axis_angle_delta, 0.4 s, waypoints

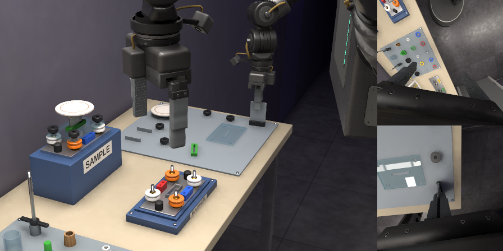R 294 -567 67, 0 0 -100, -16 -99 0, 3. L 420 359 400, 0 0 -100, -61 79 0, 110. Camera 267 1093 728, 13 -90 -41, -99 -15 1

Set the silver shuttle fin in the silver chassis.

right position: 0.7 2.1 1.5; rotation: 0.05 -0.94 -0.34 0.1; gripper: 0.0
left position: 0.0 0.0 0.0
